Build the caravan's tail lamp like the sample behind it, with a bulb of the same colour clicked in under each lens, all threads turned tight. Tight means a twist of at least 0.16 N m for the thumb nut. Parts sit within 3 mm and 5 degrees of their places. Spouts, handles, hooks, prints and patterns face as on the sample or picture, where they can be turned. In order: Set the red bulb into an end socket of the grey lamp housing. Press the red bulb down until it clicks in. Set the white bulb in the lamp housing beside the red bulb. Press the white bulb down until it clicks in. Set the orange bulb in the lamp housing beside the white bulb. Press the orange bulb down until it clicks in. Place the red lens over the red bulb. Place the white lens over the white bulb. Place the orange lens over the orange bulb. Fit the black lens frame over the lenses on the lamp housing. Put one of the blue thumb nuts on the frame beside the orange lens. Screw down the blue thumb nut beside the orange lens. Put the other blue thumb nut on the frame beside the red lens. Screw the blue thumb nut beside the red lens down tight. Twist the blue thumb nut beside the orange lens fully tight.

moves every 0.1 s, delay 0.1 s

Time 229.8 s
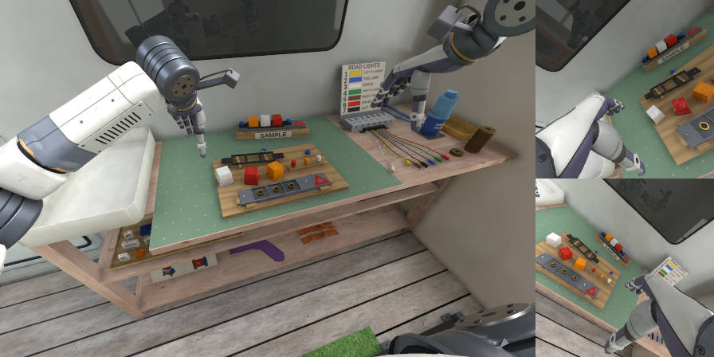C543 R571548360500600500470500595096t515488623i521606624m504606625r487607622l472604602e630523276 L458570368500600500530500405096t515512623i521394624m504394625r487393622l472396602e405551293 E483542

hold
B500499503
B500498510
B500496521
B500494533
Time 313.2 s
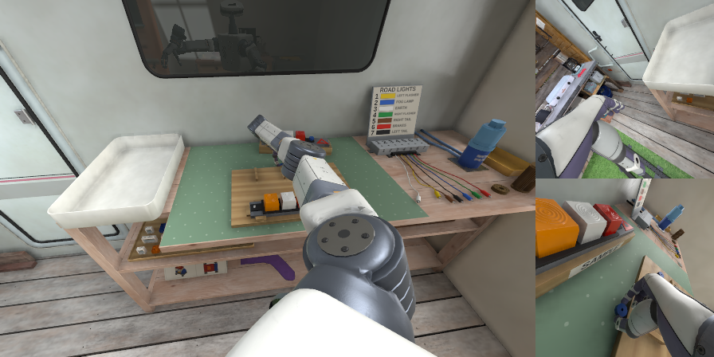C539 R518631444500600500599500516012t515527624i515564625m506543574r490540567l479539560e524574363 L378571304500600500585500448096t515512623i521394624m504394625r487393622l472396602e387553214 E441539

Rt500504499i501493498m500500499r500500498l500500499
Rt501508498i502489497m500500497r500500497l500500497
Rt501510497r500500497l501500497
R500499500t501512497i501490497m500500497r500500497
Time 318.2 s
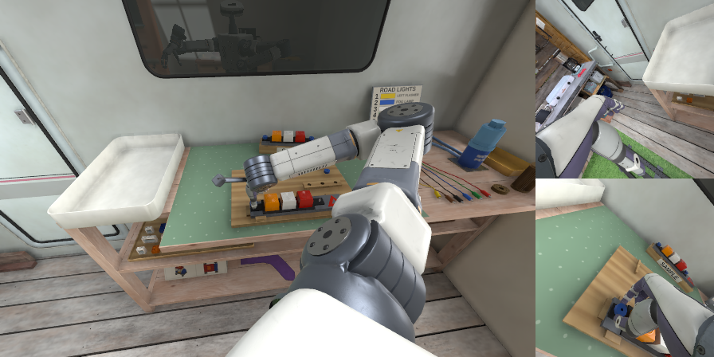C539 R489620373499600501487499599010t516528624i516562625m506545563r490543556l478541551e573546351 L378571304500600500585500448096t515512623i521394624m504394625r487393622l472396602e387553214 E441539

R500505500
R500504500
R500502500
R499501500
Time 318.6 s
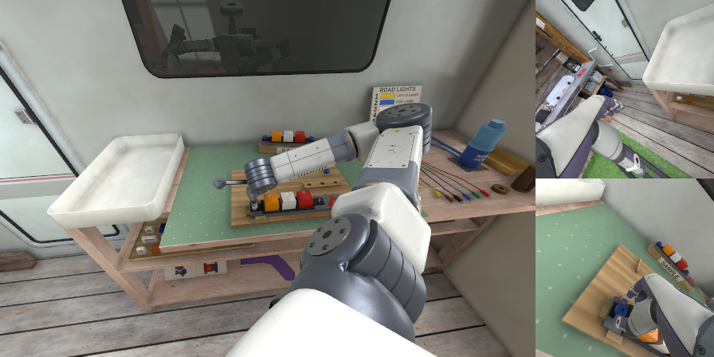C539 R490622374500600501487499599010t516528624i516562625m506545563r490543556l478541551e572547351 L378571304500600500585500448096t515512623i521394624m504394625r487393622l472396602e387553214 E441539

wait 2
Rt501504499i501496499m500500501r500500501l500500501
Rt500496500i500504500m500500502r500499502l500500502
Rt499496500i502505500m500500503r500499502l500499502
Rt493498500i506503500m500500503r500499502l501499502
Rt488502500i511498500r500500502
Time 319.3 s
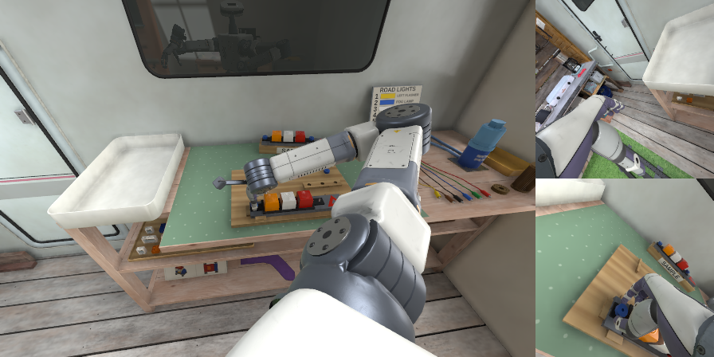C539 R489622374499600501487499599015t515525624i517565625m506545565r490542558l478541553e572547351 L378571304500600500585500448096t515512623i521394624m504394625r487393622l472396602e387553214 E441539

Rt486506500i513494500m500500502l501500502
Rt491508500i509492500r500500501
Rt499508500i502492499r500500501
Rt505510499i495490498m500500501
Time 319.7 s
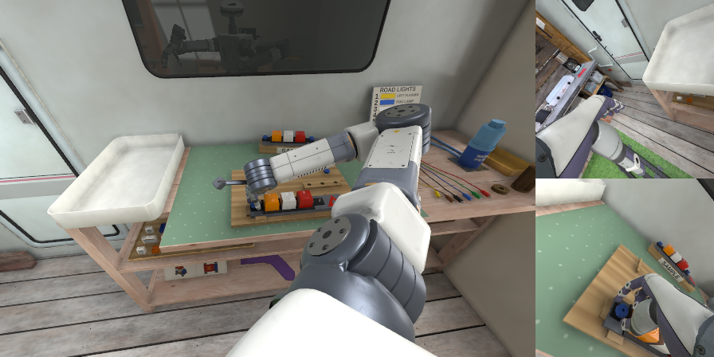C539 R489622374499600501487499599010t502528624i530562626m506545567r490542560l479541555e572547352 L378571304500600500585500448096t515512623i521394624m504394625r487393622l472396602e387553214 E441539

Rt508510499i493490497r500500501l500500501
Rt509507499i495494498m500500501
hold
Rt510505499i496494498
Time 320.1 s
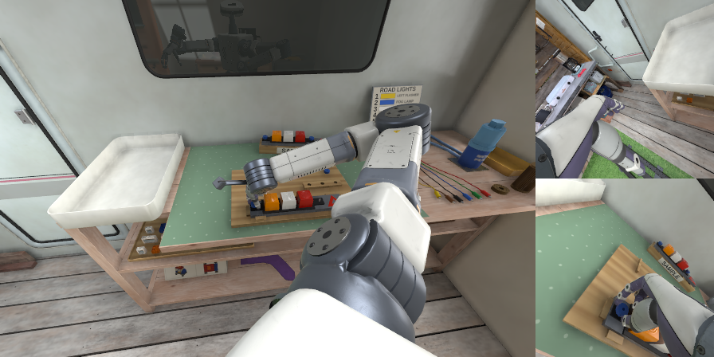C539 R489622374499600501487499599002t502533624i528556625m506545568r490542561l479541556e572547352 L378571304500600500585500448096t515512623i521394624m504394625r487393622l472396602e387553214 E441539

Rt510506499i494495498m500500501
Rt511506498i493495497
Rt511507498i493494497
Rt511509497i495492496
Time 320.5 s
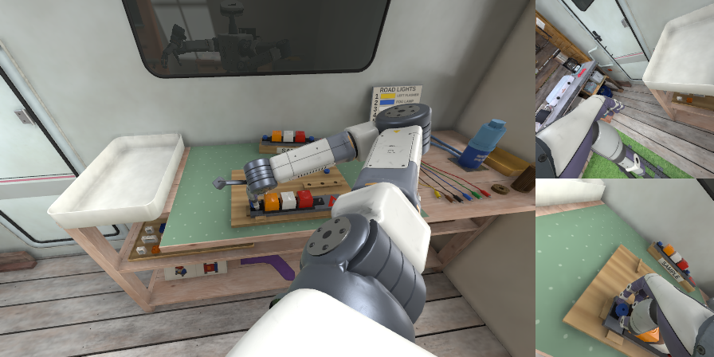C539 R489622374499600501487499599006t506530624i525559626m506545569r490542561l478541556e572547351 L378571304500600500585500448096t515512623i521394624m504394625r487393622l472396602e387553214 E441539

Rt509510497i496491497
Rt508510497r500500501
Rt503499500i497501500
Rt502496500i499503500
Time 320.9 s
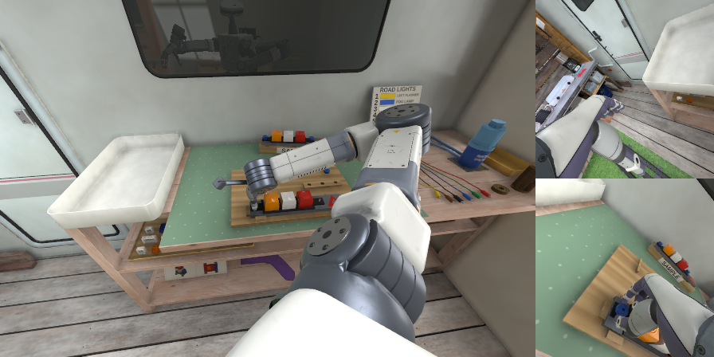C539 R489622374499600501487499599010t516528624i516562626m506545569r490542561l478541556e572547351 L378571304500600500585500448096t515512623i521394624m504394625r487393622l472396602e387553214 E441539

Rt500496500i499504500
Rt496497500i504502500
Rt489501500i510499500
Rt485505500i514495500
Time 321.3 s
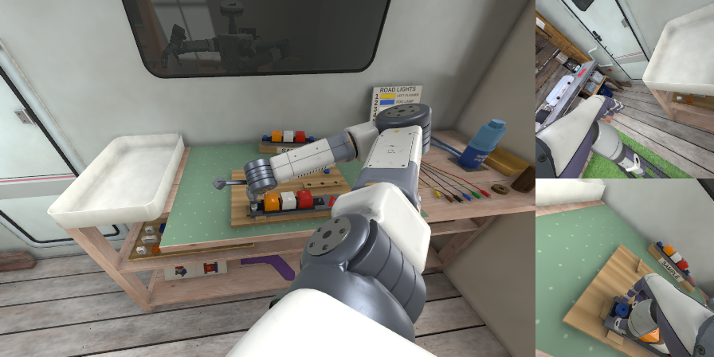C539 R489622374499600501487499599016t516524624i516566626m506545570r490542562l478541556e572547351 L378572304500600500585500448096t515512623i521394624m504394625r487393622l472396602e387553214 E441539

Rt486508500i512493500
Rt494508499i505492499
Rt503509499i498491498
Rt508510499i494490497
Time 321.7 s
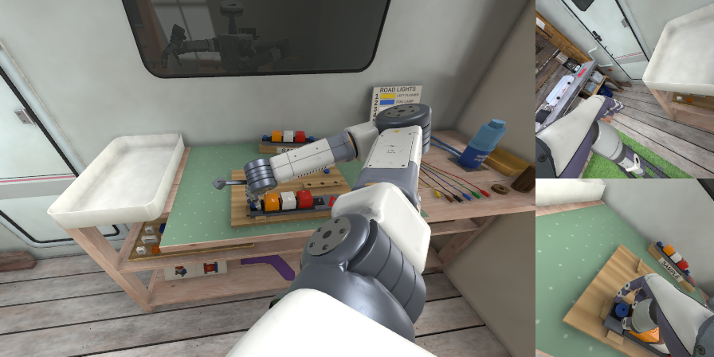C539 R489622374499600501487499599006t500531624i531559626m506545570r490542562l478541556e572547351 L378572304500600500585500448096t515512623i521394624m504394625r487393622l472396602e387553214 E441539

Rt510506500
hold
Rt509506499i495494498
Rt510506499i494495498
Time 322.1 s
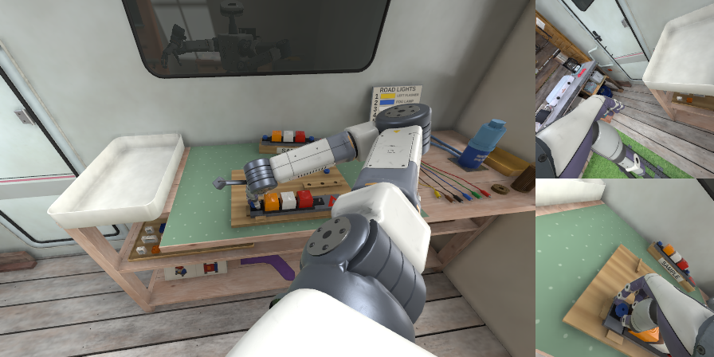C539 R489622374499600501487499599002t503533624i528555625m506545570r490542562l478541556e572547351 L378571304500600500585500448096t515512623i521394624m504394625r487393622l472396602e387553214 E441539

Rt510506498i493495497
Rt511507498i493494497
Rt512508498i494493497
Rt511509497i495491497
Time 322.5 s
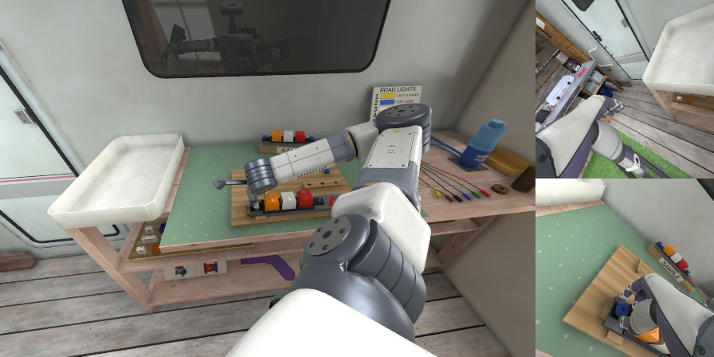C539 R489622374499600501487499599008t508529624i522560626m506545570r490542562l478541556e572547351 L378572304500600500585500448096t515512623i521394624m504394625r487393622l472396602e387553214 E441539

hold
Rt503500499i497500499
Rt502497500i499502500
Rt501496500i499504500
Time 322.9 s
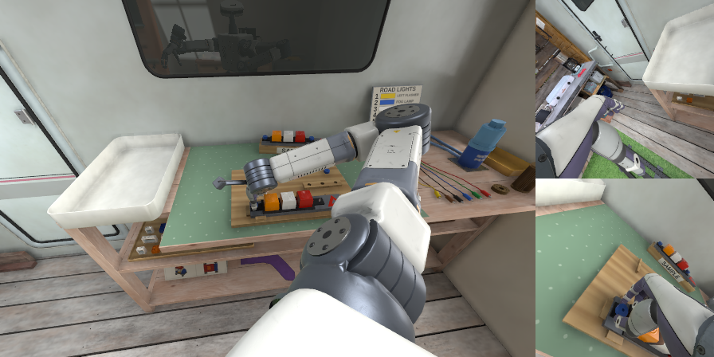C539 R489622374499600501487499599011t516527624i516562626m506545570r490542562l478541556e572547351 L378571304500600500585500448096t515512623i521394624m504394625r487393622l472396602e387553214 E441539

Rt498497500i501503500
Rt491499500i507501500
Rt486503500i513497500
Rt485507500i514493500
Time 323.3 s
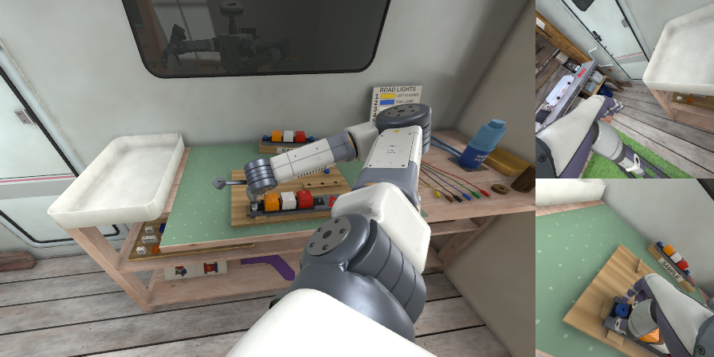C539 R489622374499600501487499599016t513524624i518566626m506545570r490542562l478541556e572547352 L378571304500600500585500448096t515512623i521394624m504394625r487393622l472396602e387553214 E441539

Rt492508499i509492499
Rt500509500i501492499
Rt507510499i495490498
Rt508510499i493490497
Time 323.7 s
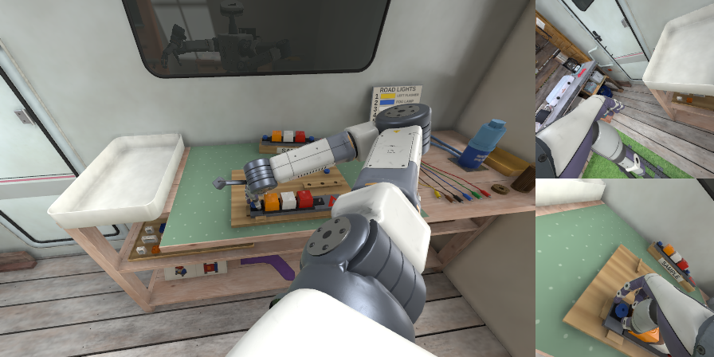C539 R489622374499600501487499599004t500531624i531557625m506545570r490542562l478541556e572547351 L378572304500600500585500448096t515512623i521394624m504394625r487393622l472396602e387553214 E441539

Rt509507500i495494498
hold
Rt510506499i495495497
Rt511506498i494495497
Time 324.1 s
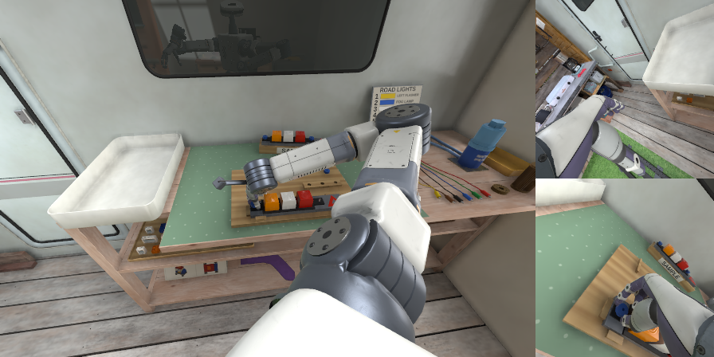C539 R489622374499600501487499599003t503532625i527555625m506545570r490542562l478541556e572547351 L378572304500600500585500448096t515512623i521394624m504394625r487393622l472396602e387553214 E441539

Rt512506498i494495497
Rt512507497i494493497
Rt511509497i495492497
Rt509510497i495491497
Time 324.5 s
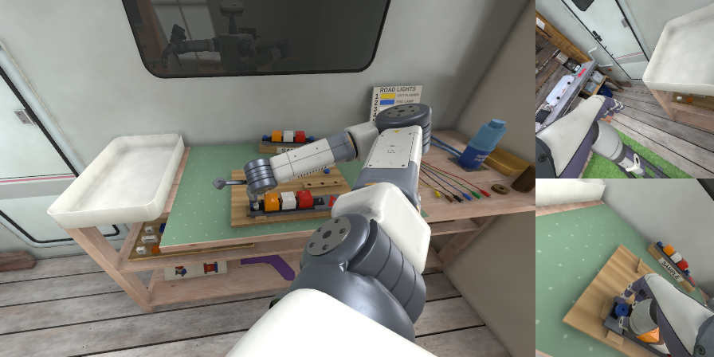C539 R489622374499600501487499599009t509529624i522560626m506545570r490542562l478541556e572547351 L378572304500600500585500448096t515512623i521394624m504394625r487393622l472396602e387553214 E441539

Rt507511497
Rt503499500i497502500
Rt502496500i499504500
Rt500496500i500504500
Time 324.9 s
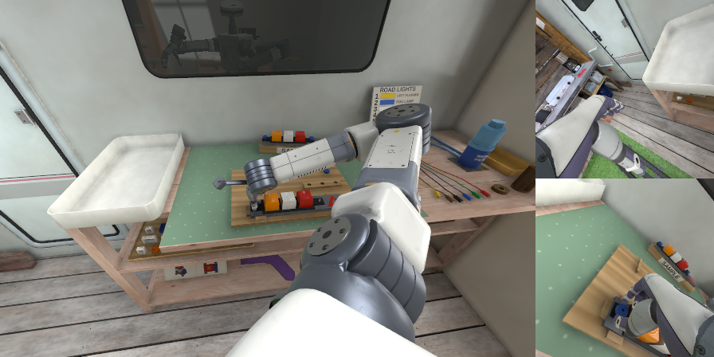C539 R489622374499600501487499599011t516527624i515562626m506545570r490542562l478541556e572547351 L378572304500600500585500448096t515512623i521394624m504394625r487393622l472396602e387553214 E441539

Rt495498500i505502500
Rt488502500i511499500
Rt485506500i514495500
Rt489508500i511493500
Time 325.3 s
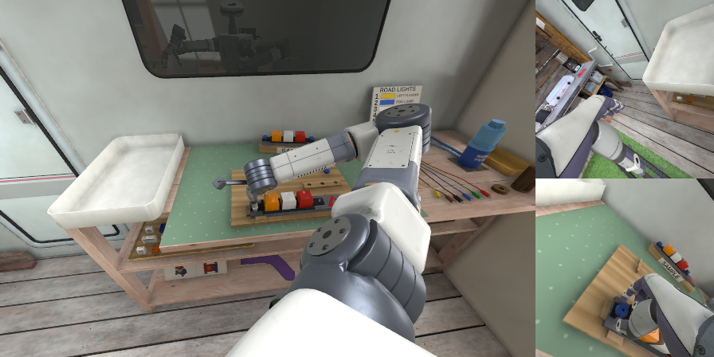C539 R489622374499600501487499599016t511524624i521565626m506545570r490542562l478541556e572547351 L378571304500600500585500448096t515512623i521394624m504394625r487393622l472396602e387553214 E441539

Rt496508499i504492499
Rt504509499i497490498
Rt508510499i494489497
Rt509507500i495493498
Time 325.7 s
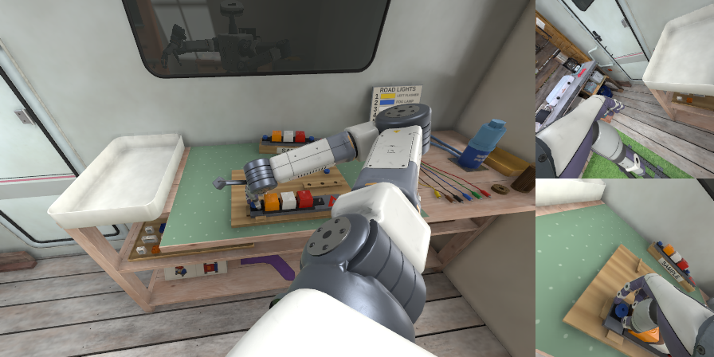C539 R489622374499600501487499599004t501532624i531557625m506545570r490542562l478541556e572547352 L378572304500600500585500448096t515512623i521394624m504394625r487393622l472396602e387553214 E441539

hold
Rt509506499i495495498
Rt510506498i495495497
Rt511506498i494495497
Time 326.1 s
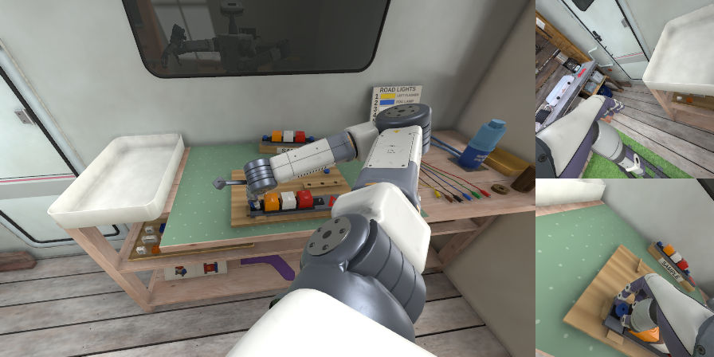C539 R489622374499600501487499599003t504532625i527556625m506545570r490542562l478541556e572547352 L378571304500600500585500448096t515512623i521394624m504394625r487393622l472396602e387553214 E441539

Rt511507498i493494497
Rt511508497i493493497
Rt510509497i495492497
Ri497491497
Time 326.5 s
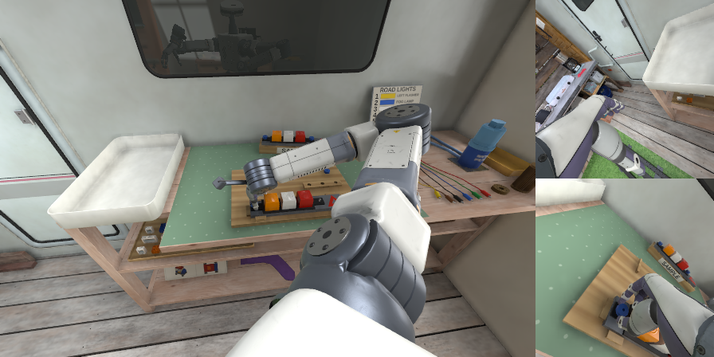C539 R489622374499600501487499599010t511528624i520561626m506545570r490542562l478541556e572547351 L378572304500600500585500448096t515512623i521394624m504394625r487393622l472396602e387553214 E441539

Rt504500500i498501500
Rt502497500i499504500
Rt501496500i499505500
Rt497497500i502503500
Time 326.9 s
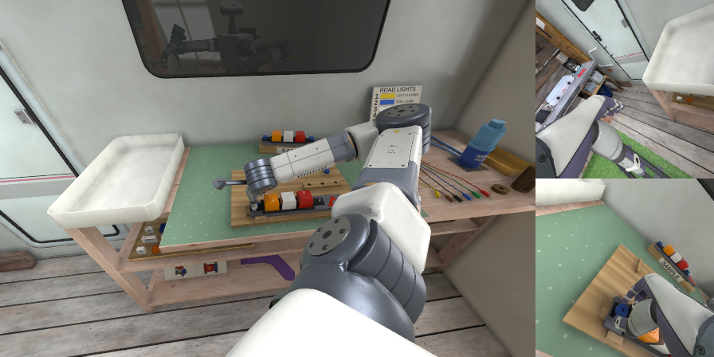C539 R489622374499600501487499599013t516526624i516563626m506545570r490542562l478541556e572547351 L378571304500600500585500448096t515512623i521394624m504394625r487393622l472396602e387553214 E441539

Rt490500500i508500500
R500501500t485505500i514496500
Rt486508500i514493500
Rt493508499i507492499
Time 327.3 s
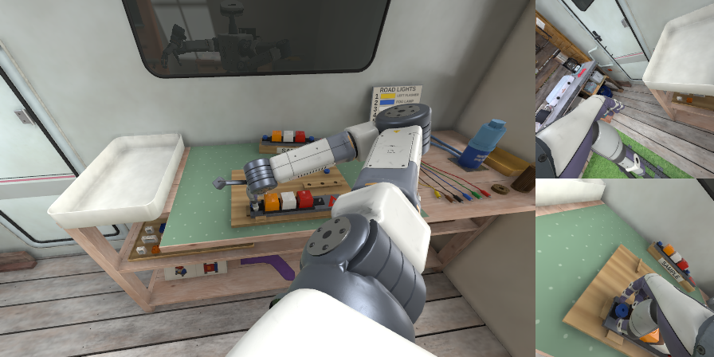C539 R489622374499600501487499599015t507525624i524565626m506545570r490542562l478541556e572547351 L378571304500600500585500448096t515512623i521394624m504394625r487393622l472396602e387553214 E441539

Rt501509499i499491498
Rt507510499i494490498
Rt508510499i494491498
Rt508506500i495494498
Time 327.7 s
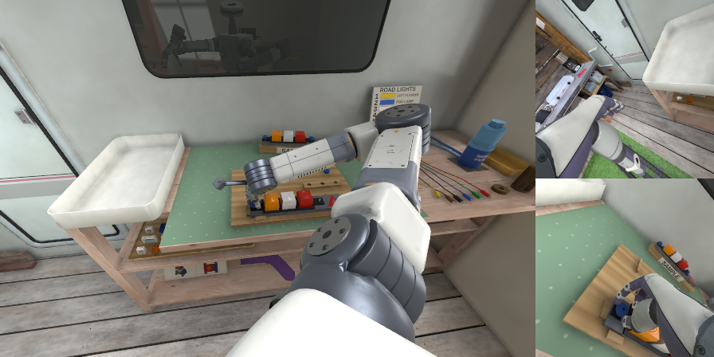C539 R489622374499600501487499599002t501533624i530556625m506545570r490542562l478541556e572547352 L378572304500600500585500448096t515512623i521394624m504394625r487393622l472396602e387553214 E441539

Rt509505499
Rt510505499i495495497
Rt511506498i494495497
Rt511507498i493494497
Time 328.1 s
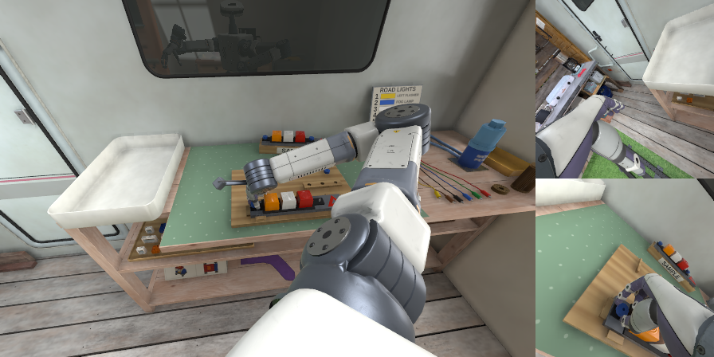C539 R489622374499600501487499599004t504532624i527557625m506545570r490542562l478541556e572547352 L378572304500600500585500448096t515512623i521394624m504394625r487393622l472396602e387553214 E441539

Rt511508497i494493497
Rt510509497i495492497
Ri496491497
Rt507510497
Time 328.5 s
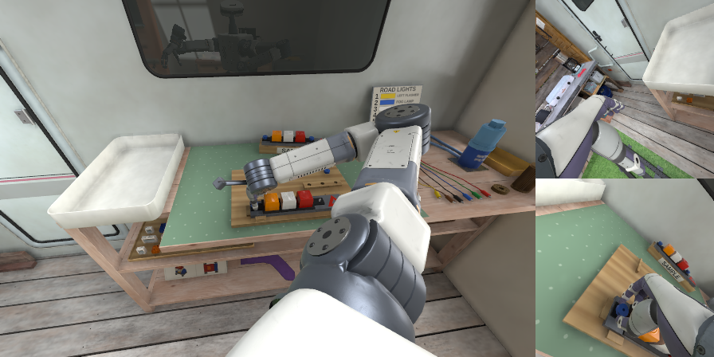C539 R489622374499600501487499599010t513528624i519561626m506545570r490542562l478541556e572547352 L378572304500600500585500448096t515512623i521394624m504394625r487393622l472396602e387553214 E441539

Rt502498500i498502500
Rt501495500i499505500
Rt499496500i501504500
Rt493498500i506502500
